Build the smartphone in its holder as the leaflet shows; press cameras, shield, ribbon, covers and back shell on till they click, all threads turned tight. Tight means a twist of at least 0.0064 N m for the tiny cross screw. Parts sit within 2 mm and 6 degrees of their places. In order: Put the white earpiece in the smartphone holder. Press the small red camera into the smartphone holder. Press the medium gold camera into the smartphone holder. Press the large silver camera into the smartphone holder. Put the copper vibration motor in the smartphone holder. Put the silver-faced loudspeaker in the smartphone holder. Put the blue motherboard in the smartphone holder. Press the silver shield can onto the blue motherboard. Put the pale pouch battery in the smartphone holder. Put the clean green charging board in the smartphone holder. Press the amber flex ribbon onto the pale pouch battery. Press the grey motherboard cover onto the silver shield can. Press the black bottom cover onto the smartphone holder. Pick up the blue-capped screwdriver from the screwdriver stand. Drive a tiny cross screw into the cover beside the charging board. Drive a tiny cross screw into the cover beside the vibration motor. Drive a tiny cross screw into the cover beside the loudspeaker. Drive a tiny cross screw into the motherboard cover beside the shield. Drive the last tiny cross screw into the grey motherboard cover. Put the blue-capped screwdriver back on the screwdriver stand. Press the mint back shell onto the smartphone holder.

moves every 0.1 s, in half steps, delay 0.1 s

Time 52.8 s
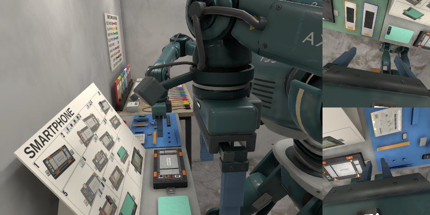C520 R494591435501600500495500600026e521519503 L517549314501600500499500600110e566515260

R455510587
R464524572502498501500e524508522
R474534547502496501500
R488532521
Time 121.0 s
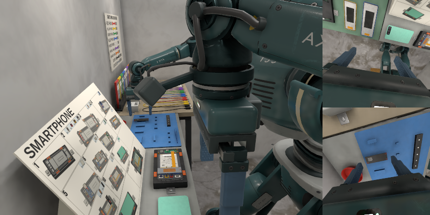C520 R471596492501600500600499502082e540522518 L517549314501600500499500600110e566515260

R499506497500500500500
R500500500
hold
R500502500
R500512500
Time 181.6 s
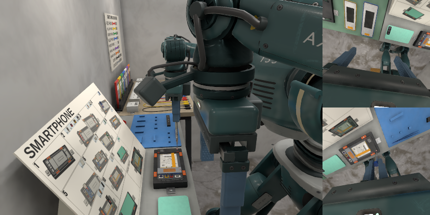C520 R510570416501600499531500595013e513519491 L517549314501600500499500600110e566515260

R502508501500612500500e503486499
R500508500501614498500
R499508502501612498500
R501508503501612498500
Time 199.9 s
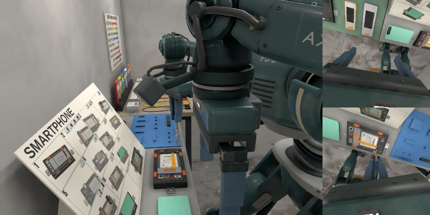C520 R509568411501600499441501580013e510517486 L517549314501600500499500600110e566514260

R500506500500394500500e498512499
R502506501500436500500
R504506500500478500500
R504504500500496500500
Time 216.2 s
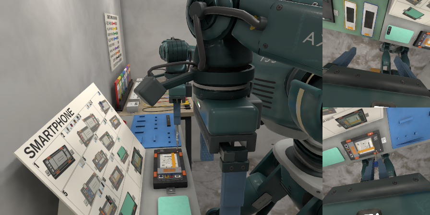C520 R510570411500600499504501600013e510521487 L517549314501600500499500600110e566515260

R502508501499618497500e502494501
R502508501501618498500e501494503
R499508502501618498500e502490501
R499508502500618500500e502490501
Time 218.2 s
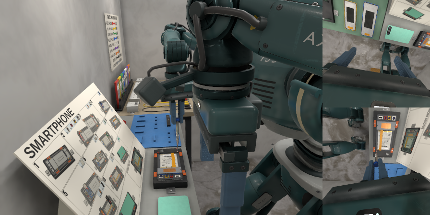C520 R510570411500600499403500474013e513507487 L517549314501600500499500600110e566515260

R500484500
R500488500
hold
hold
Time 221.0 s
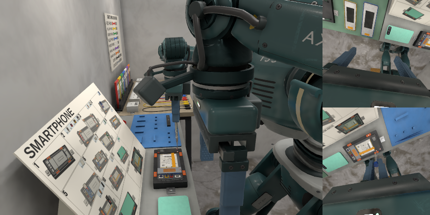C520 R509568411501600500517500599013e509523486 L517549314501600500499500600110e566514260

R500500500500392500500
R498502499500392500500e499508495
R498508499500392500500
R500508500500390500500
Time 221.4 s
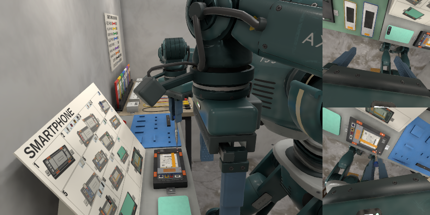C520 R509569411501600500430501572013e509525485 L517549314501600500499500600110e566515260

R500506500500400500500
R503506499502438501500e498502499
R504506500
R504504500500496500500
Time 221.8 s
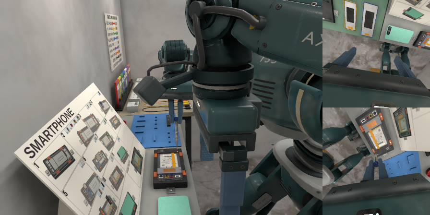C520 R509570411501600500402501521013e508528485 L517548314501600500499500600110e566515260

hold
R500502500
hold
R500504500
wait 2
R497500498
R494496499
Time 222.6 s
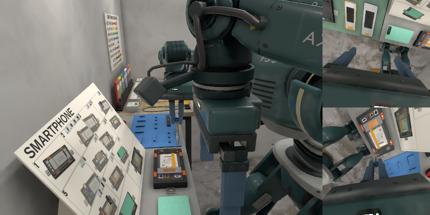C520 R510570411501600500402501520013e509528485 L517549314501600500499500600110e566515260

R498496499
R503500499
R504502500
R502504501
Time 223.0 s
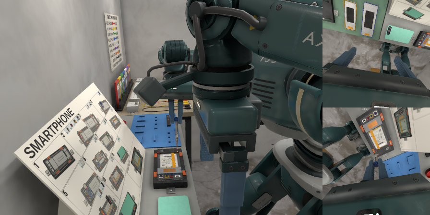C520 R509570411501600500402501520013e508528485 L517549314501600500499500600110e566515260

hold
R500502500
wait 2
R502506501
R502508501500508500500
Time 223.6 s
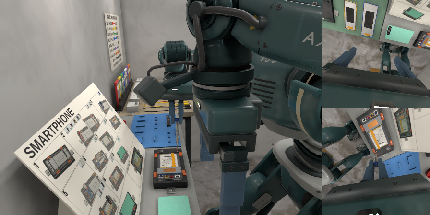C520 R510570411501600500402501520013e508528485 L517549314501600500499500600110e566515260

R501510503500546500500
R501510503500586500500
R501510503500604500500
R501510503499608497500
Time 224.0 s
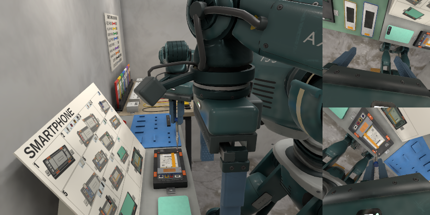C520 R510570411500600499420500560013e509528485 L517549314501600500499500600110e566515260

R501510503499608497500e503492507
R502510501501608498500
R502510501501608498500
R502510501499608497500
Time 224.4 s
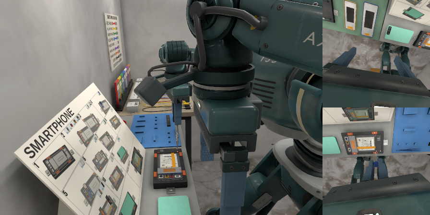C520 R510570411500600499480501598013e509525486 L517549314501600500499500600110e566515260

R502510501498610499500
R502510501501610498500
R502510501501608498500
R502510501499608497500e503490507
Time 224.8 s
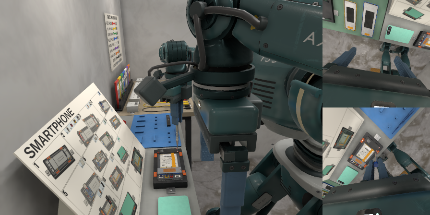C520 R510570411500600500566500575013e509524486 L517549314501600500499500600110e566515260

R501510503498610499500
R499510502500608500500
R500510500501608498500
R500508500501602498500
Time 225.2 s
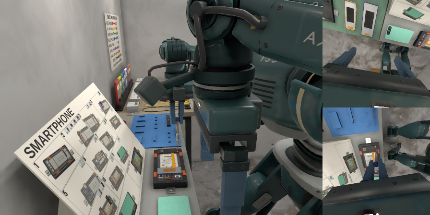C520 R510570411500600499600500504013e510522487 L517549314501600500499500600110e566515260

R502504501501564498500
R500498500500522500500
R500492500
R500486500
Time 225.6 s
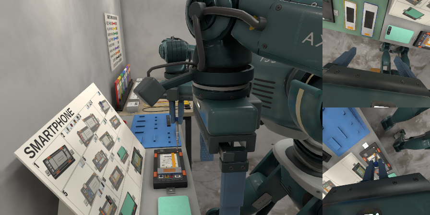C520 R510570411500600499594499466013e510521487 L517549314501600500499500600110e566515260

R500488500
hold
hold
hold
R500500500501454498500
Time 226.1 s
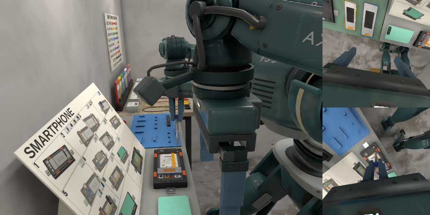C520 R510568411500600499594499465013e510520486 L517549314501600500499500600110e566515260

R500500500501408498500
R500500500500392500500e499508502
R498500499500392500500
R498500499500394500500
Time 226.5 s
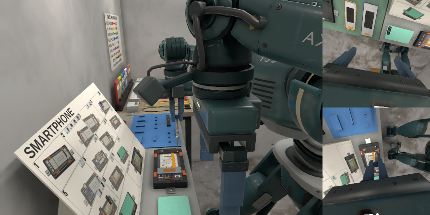C520 R510568411501600500598499521013e509521486 L517549314501600500499500600110e566514260

R499502502500392500500
R499502502500392500500
R500500500500390500500e499504497
R498500499500390500500
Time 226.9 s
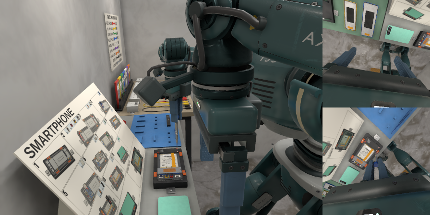C520 R509568411501600499552500586013e509524486 L517549314501600500499500600110e566514260

R498500499500392500500
R499500502500394500500
R499500502502392501500
R500502500502390501500
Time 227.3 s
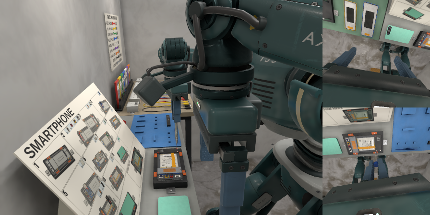C520 R509568411501600499472501596013e509526486 L517549314501600500499500600110e566515260

R498506499500390500500
R498508499500392500500e500508500
R500506500500400500500e501504503
R502504501500436500500
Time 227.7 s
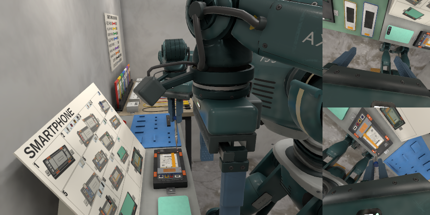C520 R509569411501600499410501544013e509529485 L517549314501600500499500600110e566515260

R504504500
R503504499500496500500
hold
R502502501
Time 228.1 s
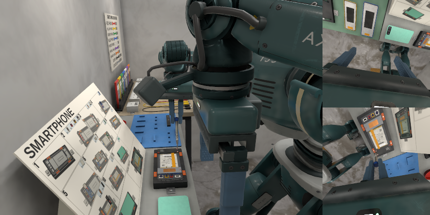C520 R509570411501600499401501516013e509530485 L517549314501600500499500600110e566515260

R502504501
hold
hold
hold
R497498501
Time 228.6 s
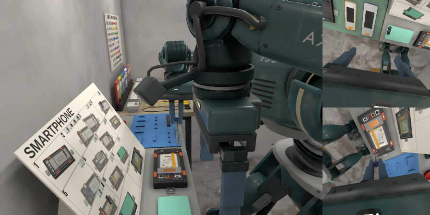C520 R509571411501600499401501516013e509530486 L517549314501600500499500600110e566515260

R496496500
hold
R502500501
R504502500
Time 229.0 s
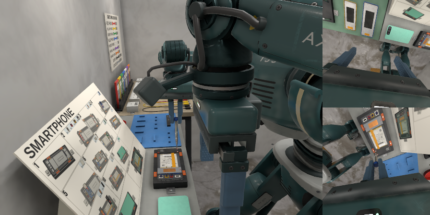C520 R509570411501600499401501516013e509529485 L517549314501600500499500600110e566515260

hold
R500502500
R500504500
hold
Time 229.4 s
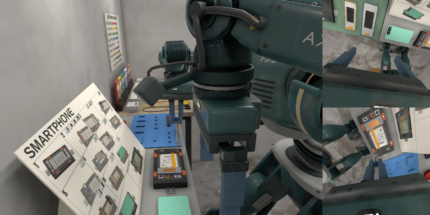C520 R509571411501600499401501516013e509530485 L517549314501600500499500600110e566515260

hold
R497498501
R496496500
hold
R503500499
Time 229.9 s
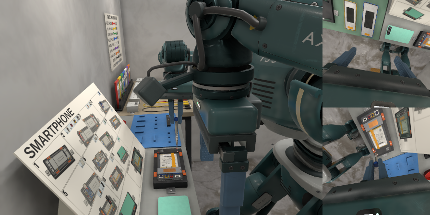C520 R509570411501600499401501516013e509530485 L517549314501600500499500600110e566515260

R504502500502500501500
hold
R500502500
R500504500
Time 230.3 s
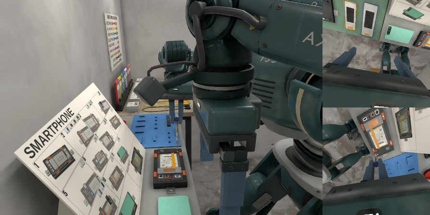C520 R509570411500600500401500516013e509529485 L517549314501600500499500600110e566515260

hold
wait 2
R497498501
R497496501498500499500
hold
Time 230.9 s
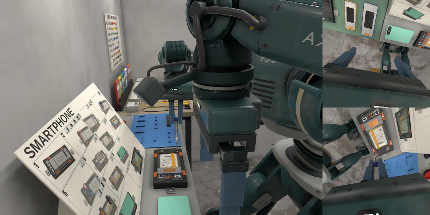C520 R509570411501600500401501516013e509530485 L517549314501600500499500600110e566515260

R503500499
R503502499
R503504499
hold
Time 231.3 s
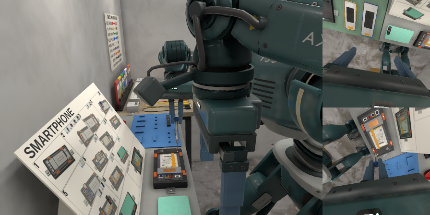C520 R509570411501600499401501516013e509530485 L517549314501600500499500600110e566515260

R500502500
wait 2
R497498501
R495496501
R497496501
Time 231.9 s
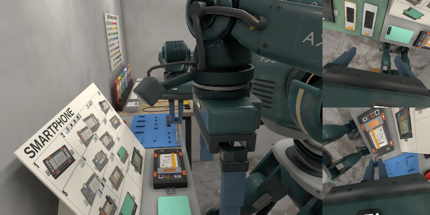C520 R509570411501600499401501516013e509530485 L517549314501600500499500600110e566515260

R503500499
R503502499
R503504499
hold
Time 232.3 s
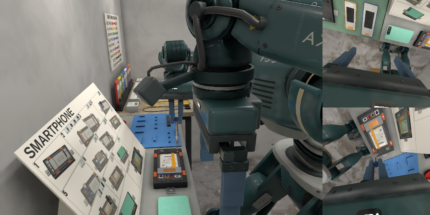C520 R509570411501600499401501516013e509530485 L517549314501600500499500600110e566515260

R500502500
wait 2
R497498501
R495496501
R497496501
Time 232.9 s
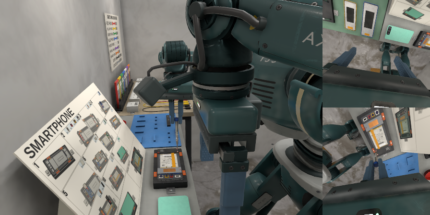C520 R509570411501600499401501516013e509530485 L517549314501600500499500600110e566515260

R503500499
R504502500
R503504499
hold
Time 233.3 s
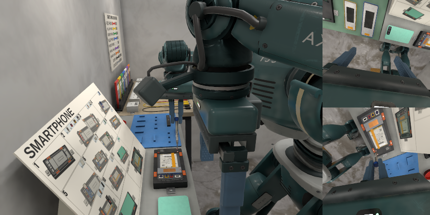C520 R509570411501600499401501516013e509530486 L517549314501600500499500600110e566515260

R500502500
R500502500
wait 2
R502506501
R502508501500508500500
R502508501500546500500
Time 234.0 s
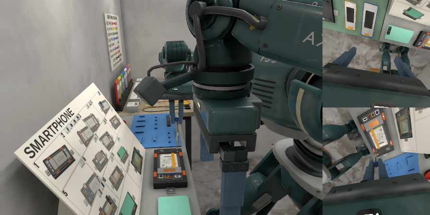C520 R510571411500600499401500517013e509530486 L517549314501600500499500600110e566515260

R502508501501586498500
R500508500501604498500
R500508500501608498500
R502508501500610500500e501494503
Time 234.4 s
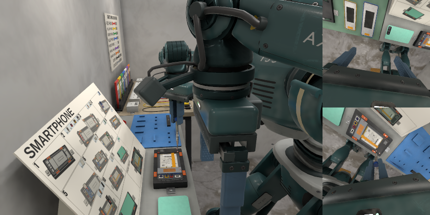C520 R510571411500600500431501572013e509529485 L517549314501600500499500600110e566515260

R501508503500610500500e503490507
R501508503498608499500
R500508500499608497500
R500508500501610498500
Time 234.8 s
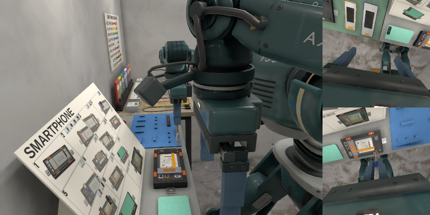C520 R510571411500600499507501600013e509527486 L517549314501600500499500600110e566515260

R500508500500610500500
R501508503500608500500
R501508503500608500500
R500508500501610498500e501490503
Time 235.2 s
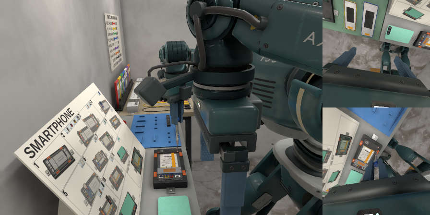C520 R510571411500600499578500562013e509526486 L517549314501600500499500600110e566515260

R500508500501610498500
R502508501501610498500
R502508501500610500500
R501508503500610500500
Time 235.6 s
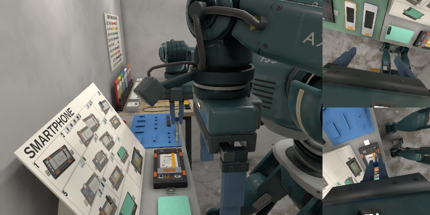C520 R510571411501600499600499494013e509524486 L517549314501600500499500600110e566515260

R499508502501610498500
R500508500501610498500
R502508501500612500500
R502508501500610500500e502488504
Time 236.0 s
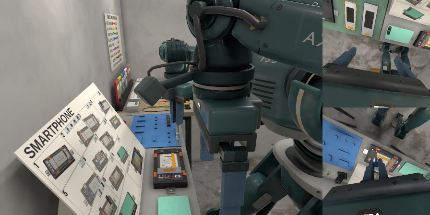C520 R510571411500600499555499417013e510523487 L517549314501600500499500600110e566515260

R500508500501610498500e501488503
R500508500501610498500e500490500
R502508501501610498500e501494503
R502508501500610500500e502492501
